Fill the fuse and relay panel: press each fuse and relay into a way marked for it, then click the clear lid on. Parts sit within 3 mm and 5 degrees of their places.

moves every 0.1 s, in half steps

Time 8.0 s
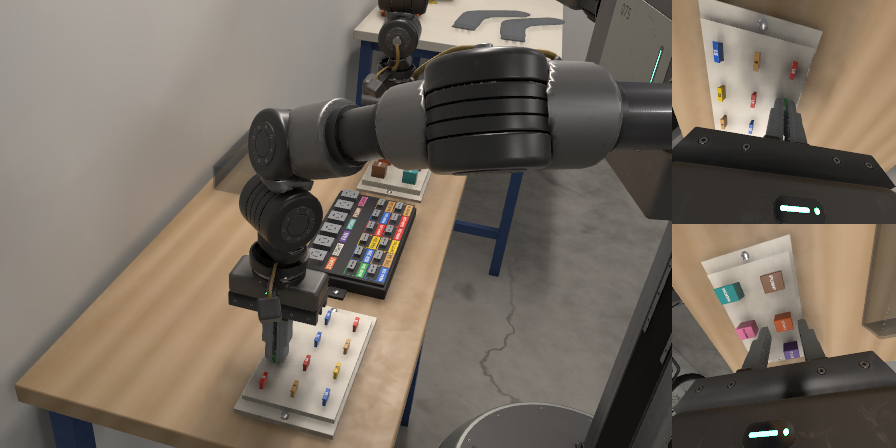C532 R535647554500600500404500529038e552547604 L491655413500600500404500529004e534556381

L508460515
L519456532
L530460550
L536466566
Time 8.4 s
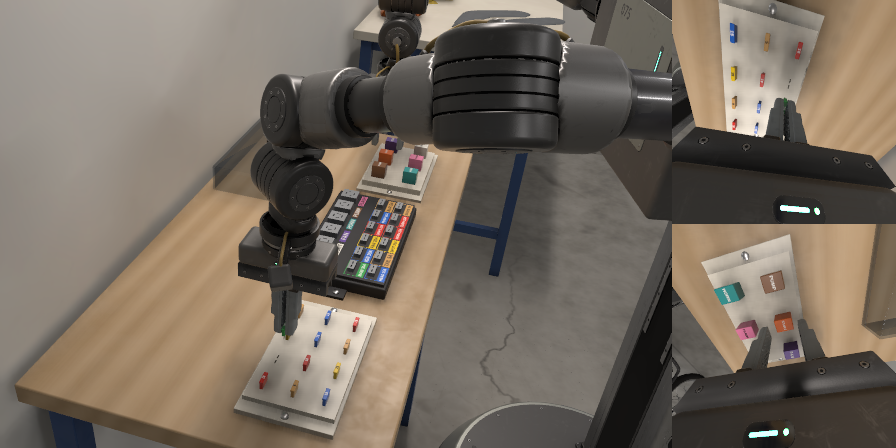C532 R535647554500600500404500529038e552547604 L494647418500600500404500528004e535550381

L542478579e492482531
L547488588e488486544
L550494592e487492548
L552498594e486500555
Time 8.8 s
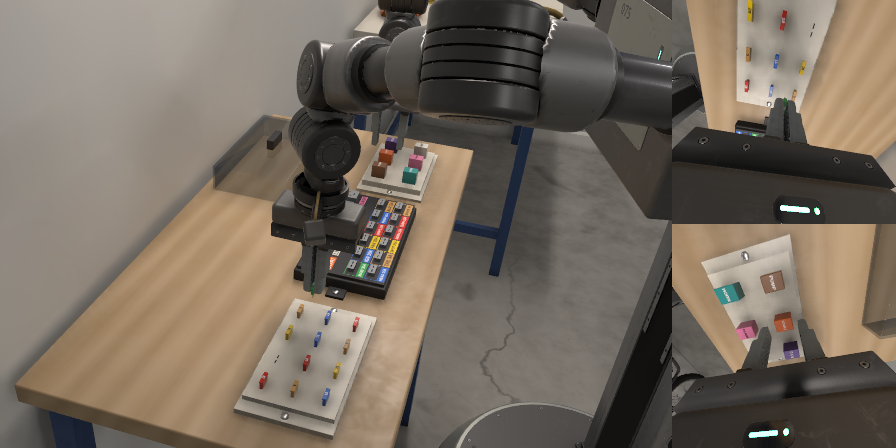C532 R535647554500600500404500529038e552547604 L502644433500600500404500529004e533548389

L552506594e485506561
L549510590e487508561
L542514579
L535514562
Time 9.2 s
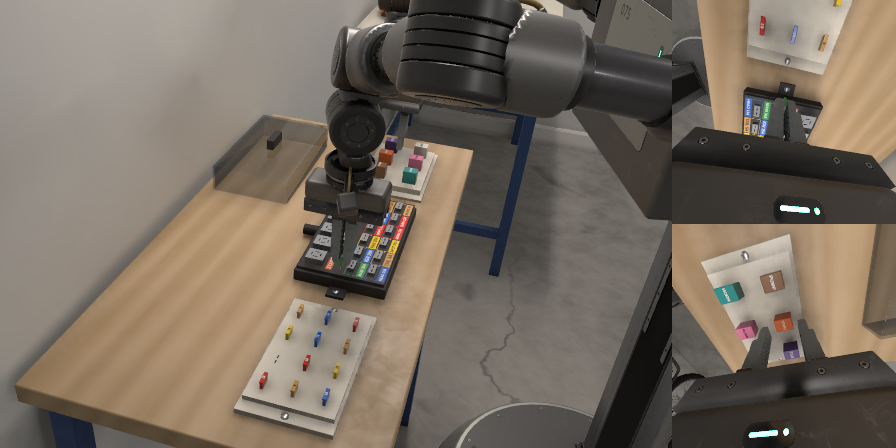C532 R535647554500600500404500529038e552547604 L512646454500600500404500528004e530549402

L524514543
L516514528
L508510513
L503506504
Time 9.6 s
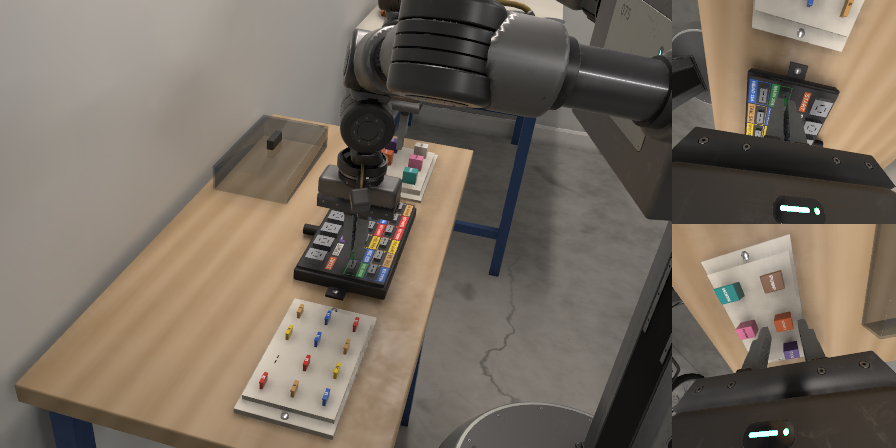C532 R535647554500600500404500528038e552547604 L516648460500600500404500529004e529552407

hold
hold
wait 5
L498504502
L498508502500498500500
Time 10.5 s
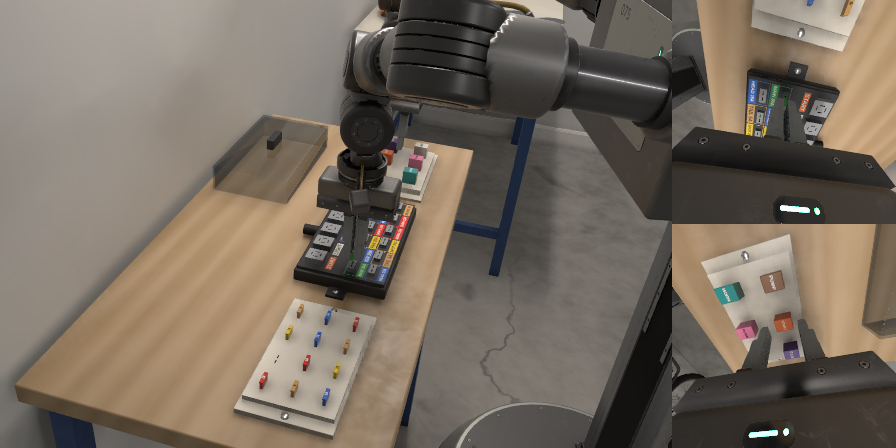C532 R535647554500600500404500529038e552547604 L516649461500600500404500528004e529552408

L498512502
L500512500
L500514500
L500516500
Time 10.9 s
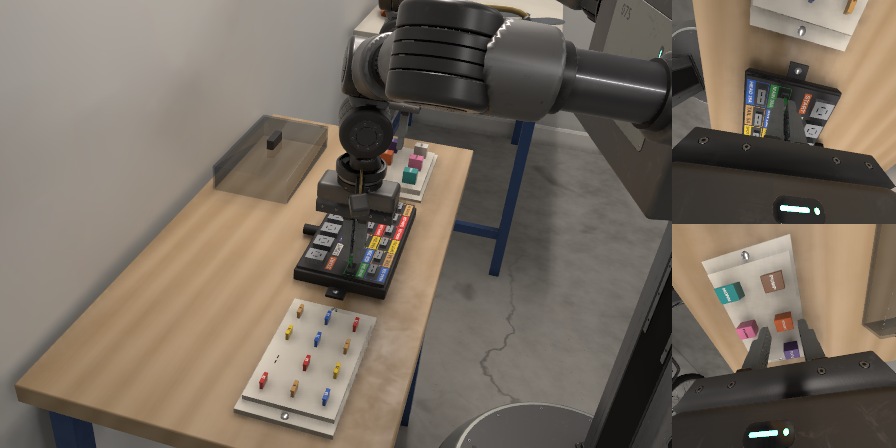C532 R535647554500600500404500529038e552547604 L516650461500600500404500528004e528554408

L500520500
L500524500
L500528500
L500532500
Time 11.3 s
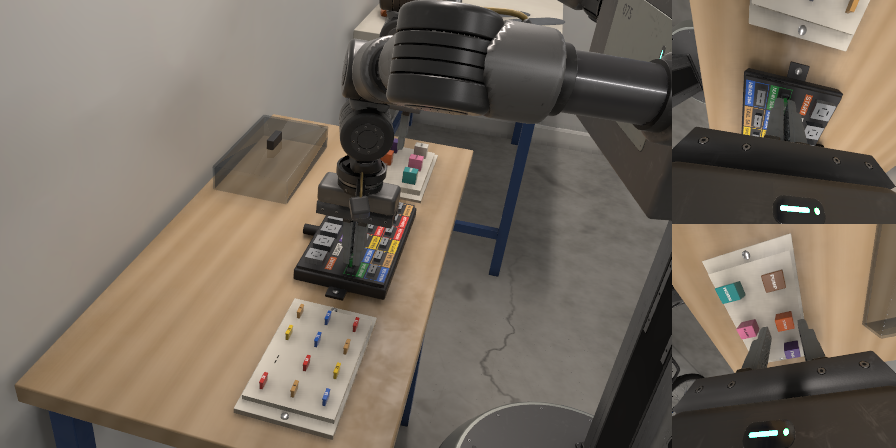C532 R535647554500600500404500528038e552547604 L516651461500600500404500528004e528555408

hold
hold
hold
R496514499 L498522498
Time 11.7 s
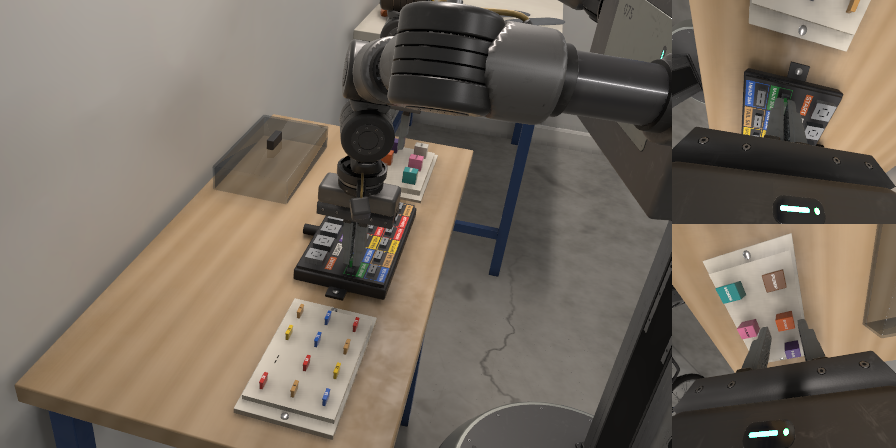C532 R535647554500600500404500528038e552547604 L516652461499600500404499528004e528555408

R496528499500498500500 L498516500
R496532499 L498512500
R496526501 L498506500
R498518500 L498502500
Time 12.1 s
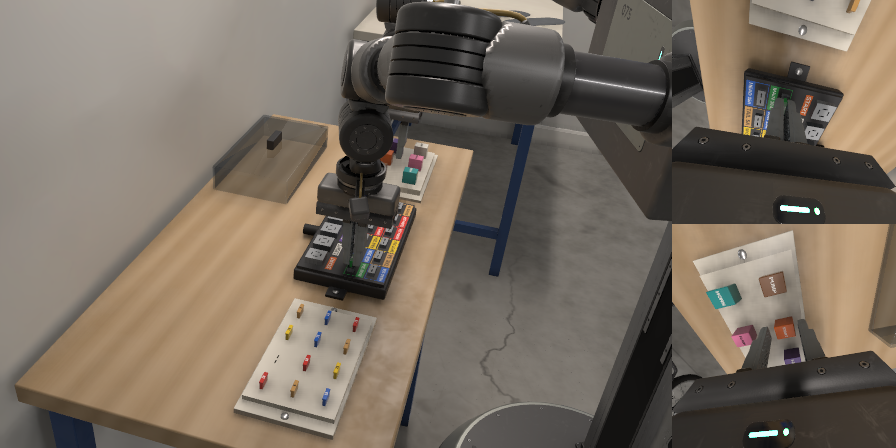C532 R535652554500600500404500528038e550551603 L516652461500600500404500528004e528555408

R498512500 L498500500
L498498500
L498498500500500502500
hold
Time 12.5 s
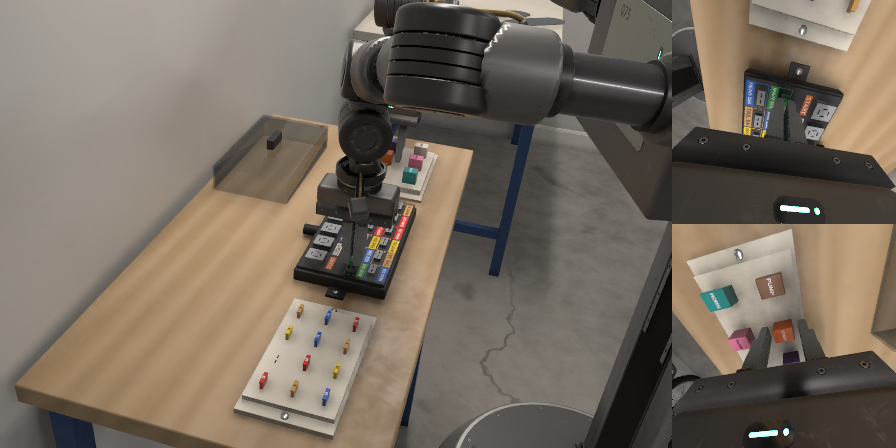C532 R535654554500600500404500528038e550552603 L516652461500600500404500528004e528555408

R502500500500500500462 L498498500500500502512
hold
hold
hold
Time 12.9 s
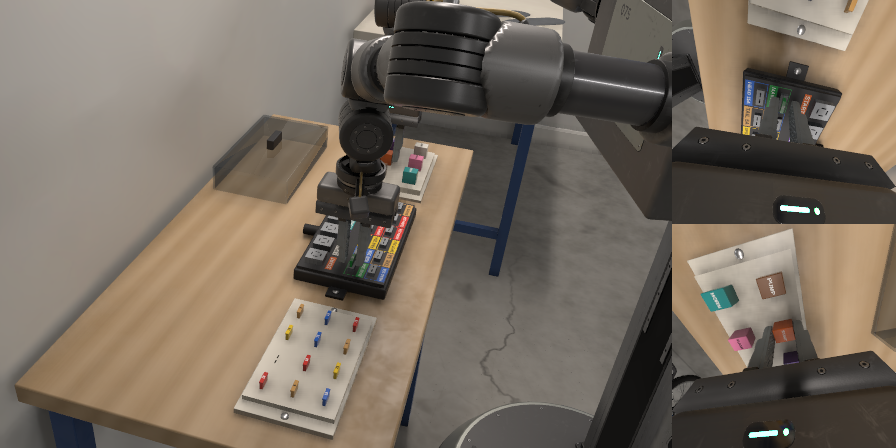C532 R535654554500600500404500528026e550552603 L515651461500600500404500528016e528554408

hold
hold
R500490500 L500494500
R500472500 L500484500
R497458490 L501472492
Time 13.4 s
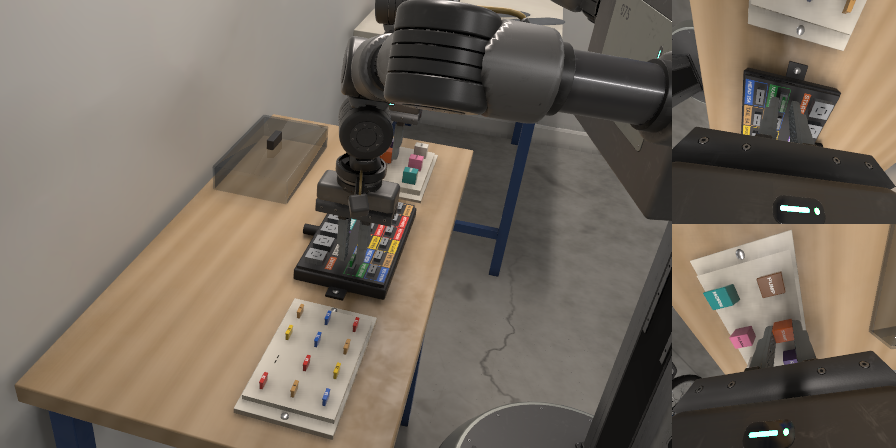C532 R535652554500600500404500528025e551551604 L515650461500600500404500528016e528553408

R492454475 L499468482e506470483
R485456456 L495470466
R477464439 L493480454
R471476423e459476429 L492488443
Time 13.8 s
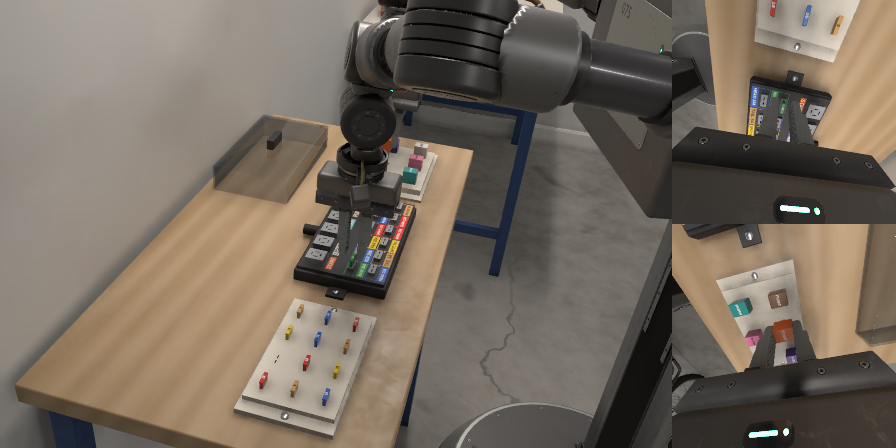C532 R532643546500600500404500528025e548545597 L515644455499600500404499528016e530548402

R465486410e453484414 L489496435
R462494404e454490408 L490500431
R464498402 L490500429
R464500402 L490500429
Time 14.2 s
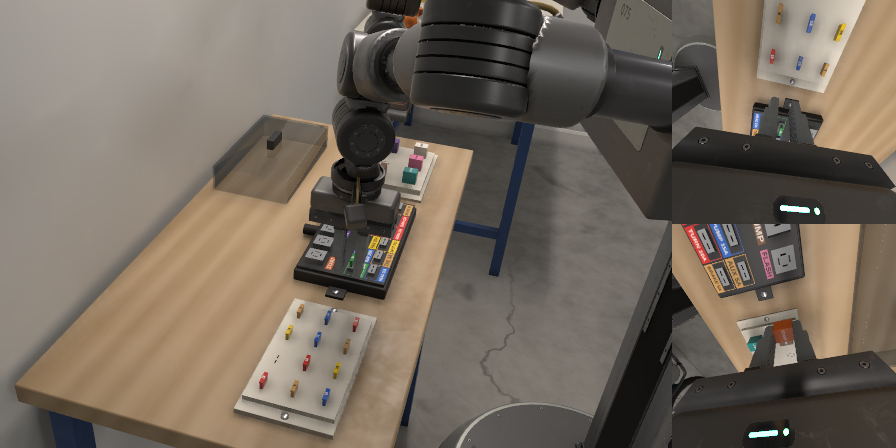C532 R526641530500600500404500528025e539542579 L513644443500600500404499528016e533548390

R464500402 L490498429
R464500402 L490500429
R464500402 L490500429e521494448
R464500402 L490502429
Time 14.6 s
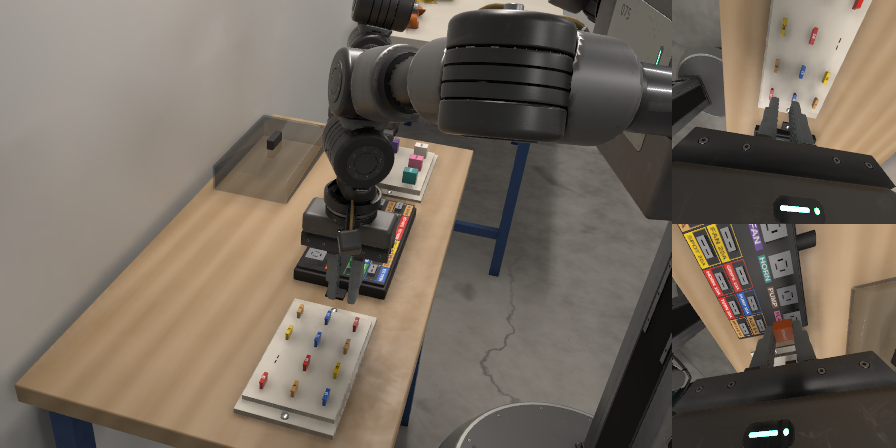C532 R519641510500600500404500528025e533544560 L511644429499600500404499528016e537547378

R462500404 L490500431
R462500404e494506400 L490500429
R464500404e499508395 L490498429
R464500404e505510394 L490504429
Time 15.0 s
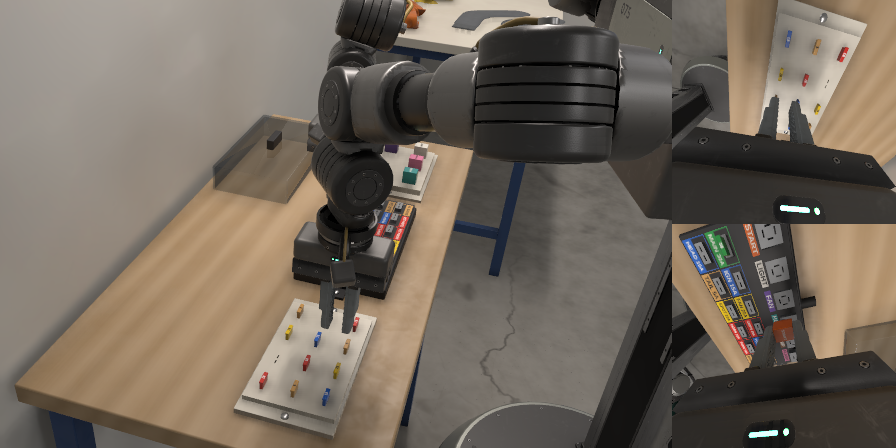C532 R510641487500600500404500528025e532546539 L509644412500600500404500528016e542547368

R464502404 L490516429
R465504412 L489524437
R473508427 L492528447
R480512446 L494526460
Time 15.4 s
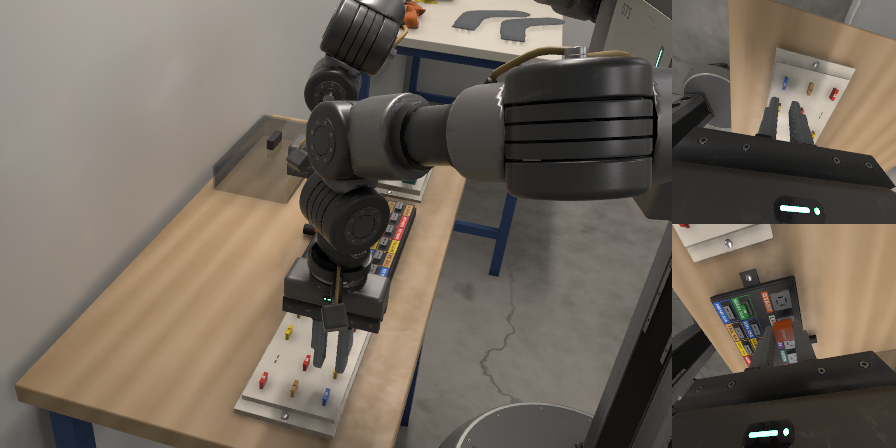C532 R505642471500600500404500528025e535550519 L507647401500600500404500528016e546550361

R487516464 L496522474
R491512479 L498516486
R495506493 L499508494
R498502500
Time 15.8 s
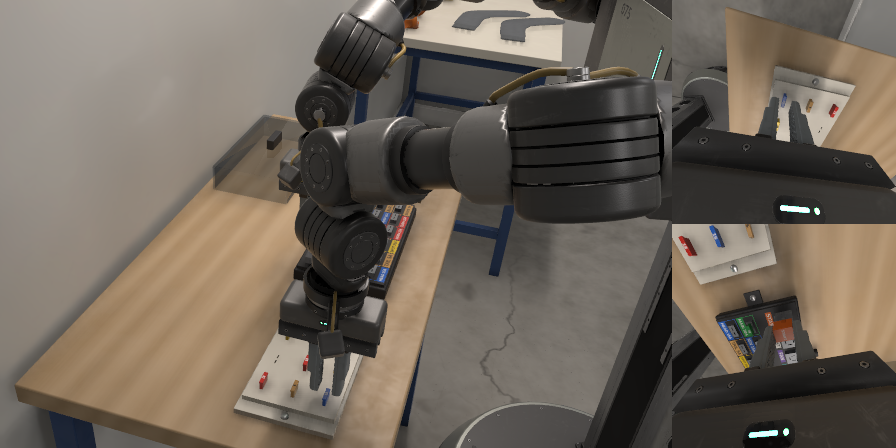C532 R502645464500600500404500528025e537553512 L507651395500600500404500528016e547553359

hold
hold
hold
hold
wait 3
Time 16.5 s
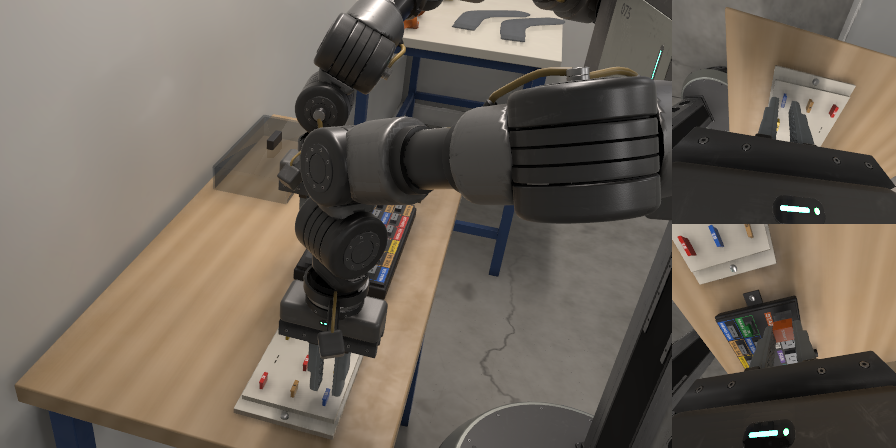C532 R502645464500600500404500528025e536553512 L507651395500600500404500528016e547553359

R500504502
R500508502
R500508502
R500506500
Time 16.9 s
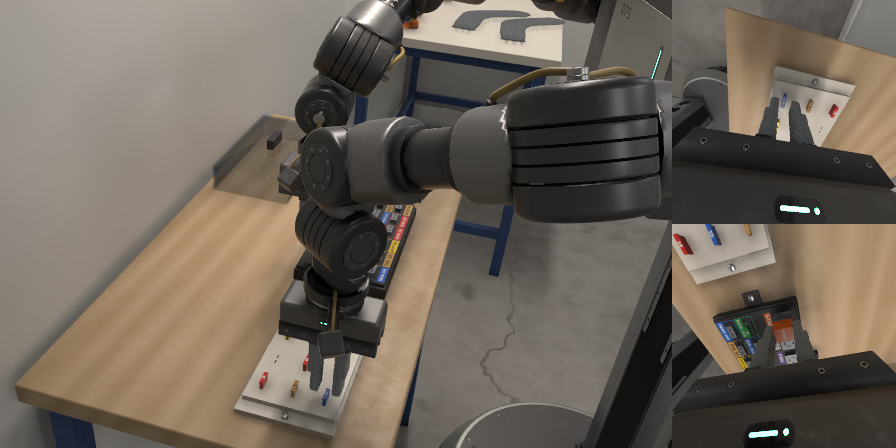C532 R502646465500600500404500528025e536554512 L507651395500600500404500528016e547553359

R502504498
R503504495
R503508495
R502514498
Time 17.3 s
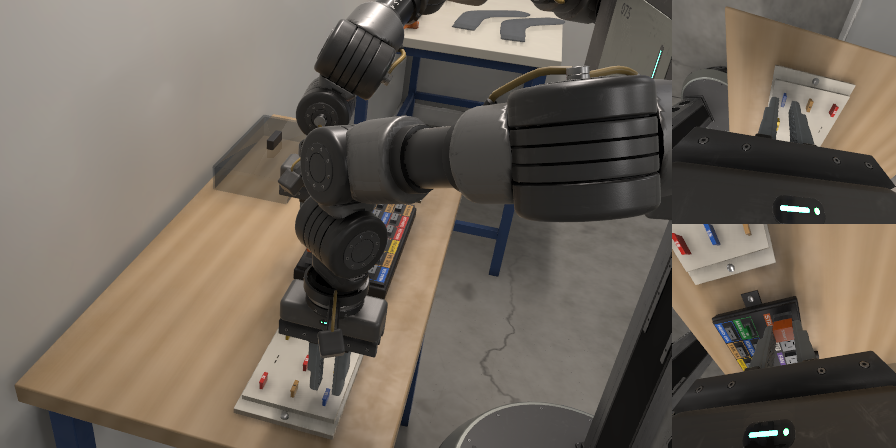C532 R502647464499600500404499528025e536555511 L507651396499600500404499528016e547553359

R500520500
R500524500500500498500
R500530500
R500534500
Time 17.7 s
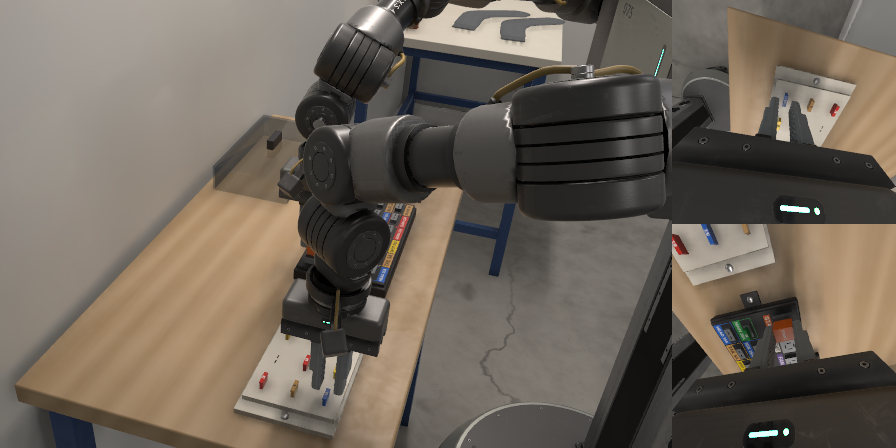C532 R502648465500600500404500528025e536556511 L507651396499600500404499528016e547553359

R500532500
hold
R500528500500500500500
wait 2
R500522500 L496512501
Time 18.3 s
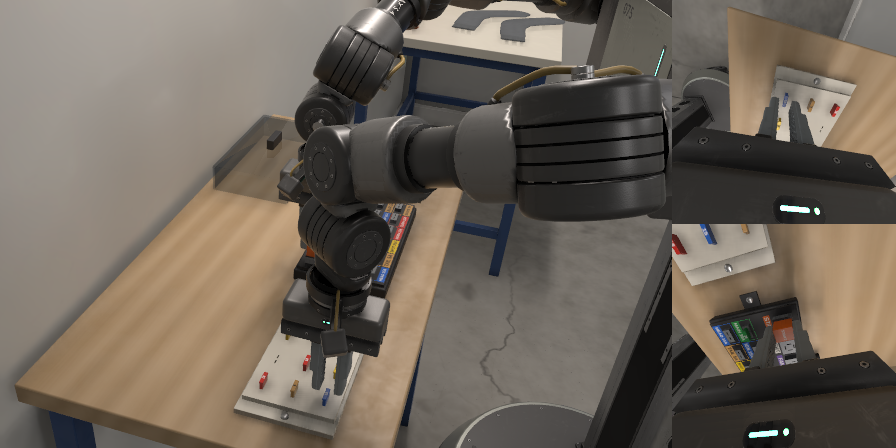C532 R502649465500600500404500528025e536557511 L507651396499600500404499528016e547553359

R500516500 L496520501
R500512500 L496524499500500498500
R500506500 L498520498
R500502500 L498514500
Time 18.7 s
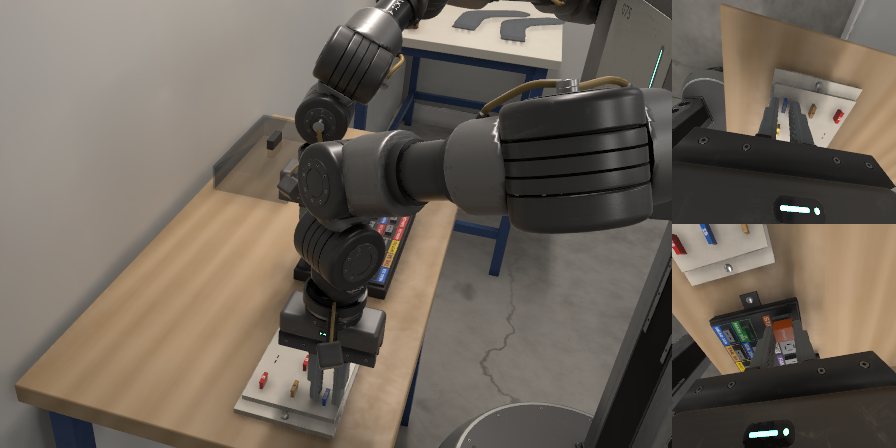C532 R502649465500600500404500528025e536557511 L507656395500600500404500528016e546555360

R500500500 Le498500502
L500502500
hold
L500500500
R500500500500500500513 L500500500500500500484
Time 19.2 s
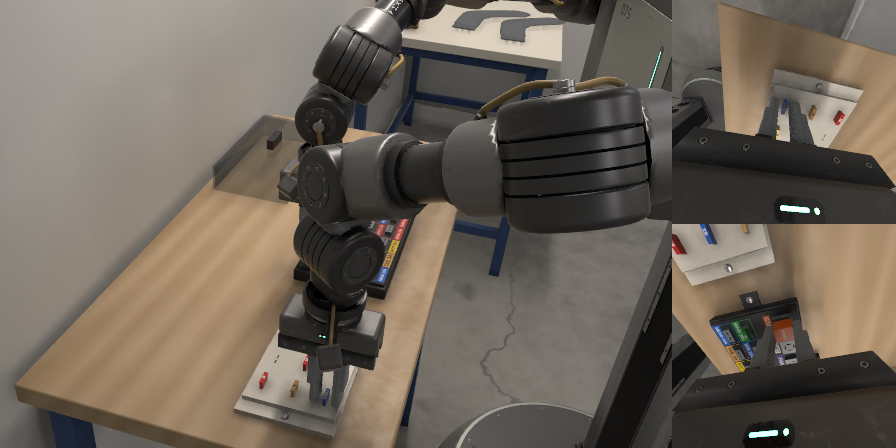C532 R502649465500600500404500528025e536556511 L507656395500600500404500528016e546555360

hold
hold
hold
R502496500 L500498500
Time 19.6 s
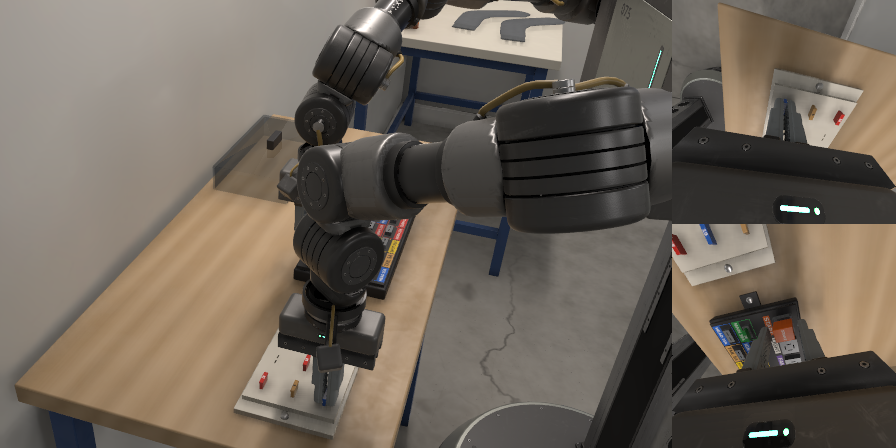C532 R502649464500600500404500528038e536556511 L507656395500600500404500528004e546555360

R502482500 L500488500
R503470504 L500474502
R509474517 L504460512
R517486534e490474542 L507456523
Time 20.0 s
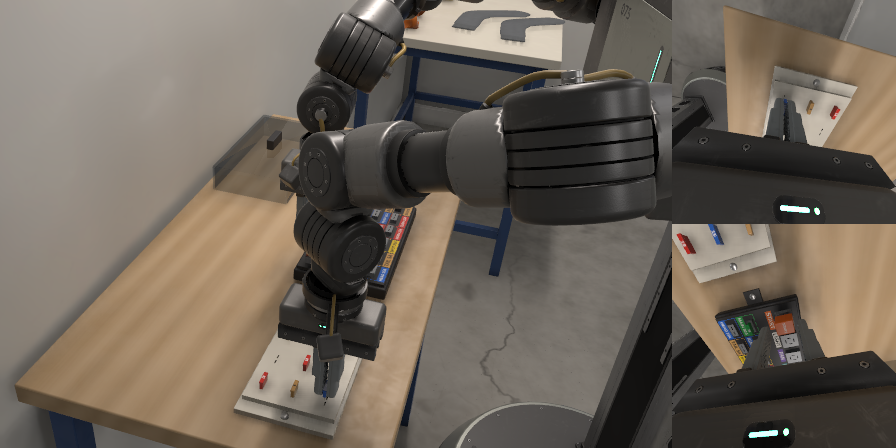C532 R503644465500600500404500528038e536553514 L507651396500600500404500528004e546552360

R528496555 L511460535
R536498570 L513466545e493472519
R542500583 L514476553
R548500592 L517486560
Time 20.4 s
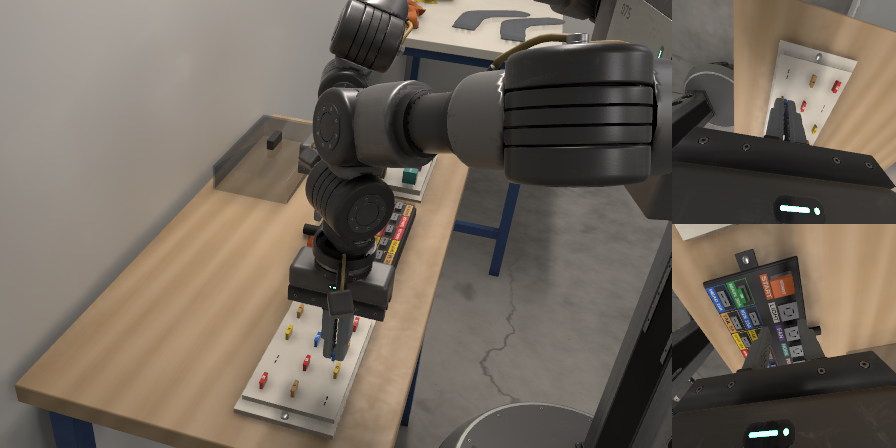C532 R509644478499600500404499528038e532549530 L509644404500600500404500528004e545547364

R552500596 L517494562
R553500597e501486603 L517498562
R552500595e506486598 L519500560
R553500597e512486595 L519502560
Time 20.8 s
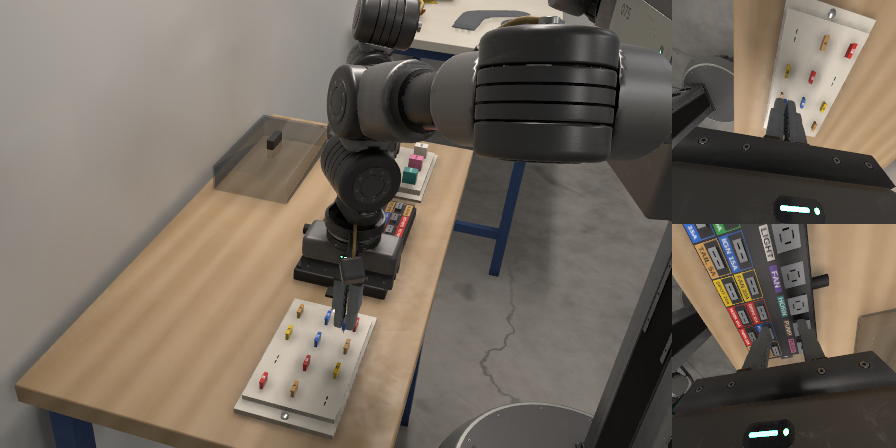C532 R518644496499600500404499528038e532546551 L512644415500600500404500528004e541547371

R552500596 L519500562
R553500597 L517500564
R552500597 L517500562
R552500597 L517500562e482494545
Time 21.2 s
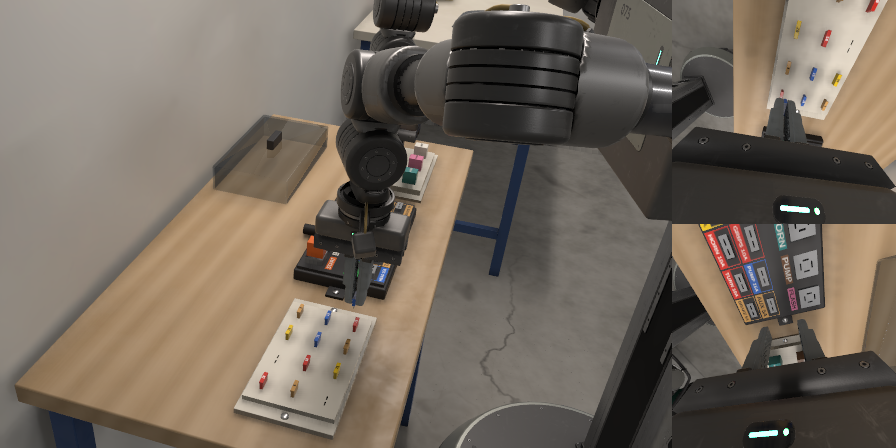C532 R530644518499600500404499528038e535545571 L516644430500600500404500528004e537548379

R552500596 L519500560
R552500596 L519500560
R552500596e548500592 L519500560
R550500596e556498593 L517500562
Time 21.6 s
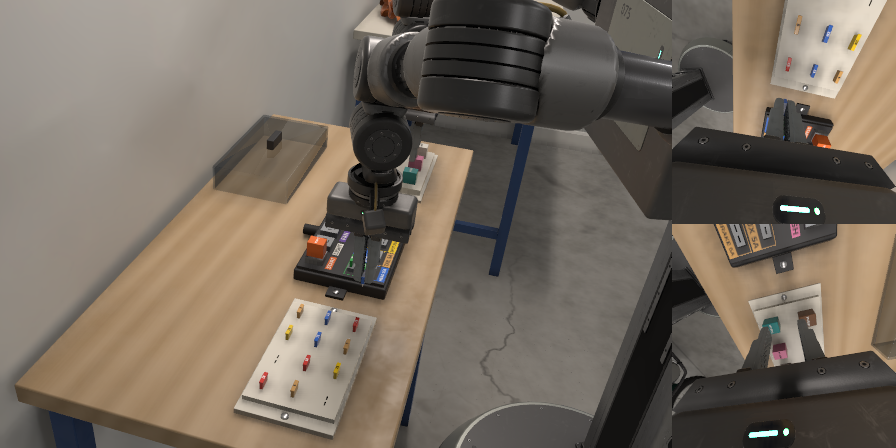C532 R540644538499600500404500528038e544545591 L519644442500600500404500528004e533547390

R550500596e564500592 L517504562
R550502594 L517510560
R544506581 L515512550
R535512564 L512514541
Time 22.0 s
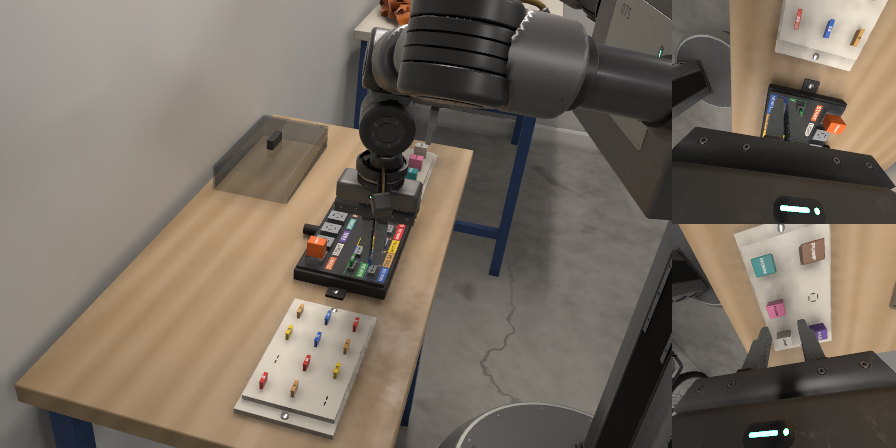C532 R550644557500600500404500528038e557547610 L522645454500600500404500528004e530549400

R522518543 L508516527
R516520528 L505516518
R506514515
L500504502
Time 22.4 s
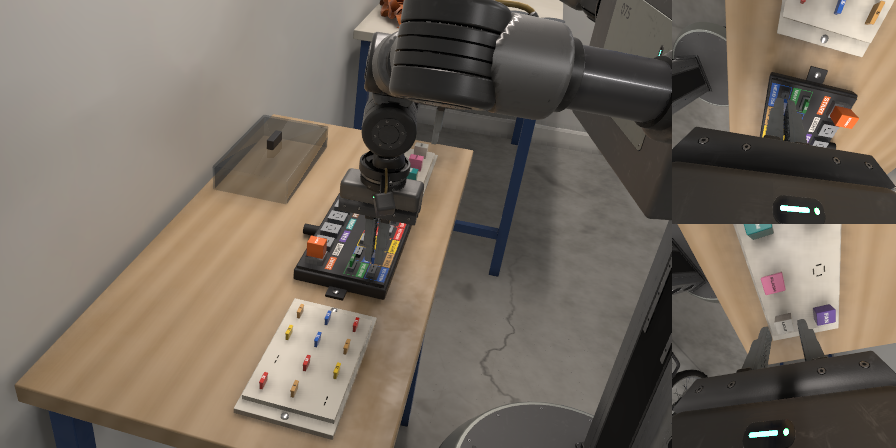C532 R553648564500600500404500528038e563550616 L524648459500600500404500528004e529551405

R500500500
hold
hold
hold
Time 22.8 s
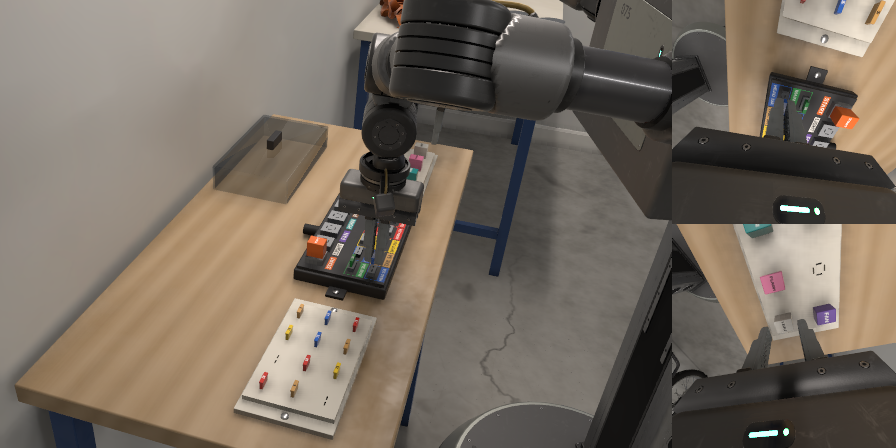C532 R553648564500600500404500528038e563551616 L523648458500600500404500528004e529551405

L500506500
L500510498
L500514498
L500512500
